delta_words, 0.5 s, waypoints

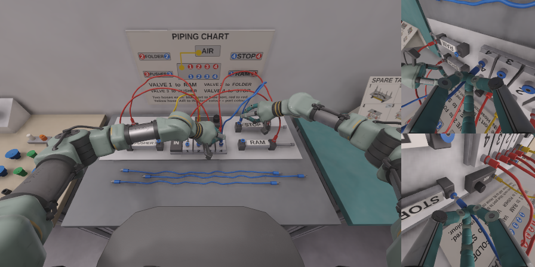R 199 549 565, -63 63 45, -52 -78 35, 0, tips 0 -4 143, 8 1 147, -7 1 148. L 80 549 437, 63 68 38, -52 73 -44, 0, tips 0 4 143, 7 -1 148, -7 -2 147. Base. Head 0 50. Camera 671, 0 77 64, 100 0 0

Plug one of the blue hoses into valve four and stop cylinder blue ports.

R left 3 down 8 away 7 tipaway 0 open 41t500520486i463483465m538482464 L right 3 down 8 away 6 tipaway 0 open 41t500479485i462519464m536518466 B500500500
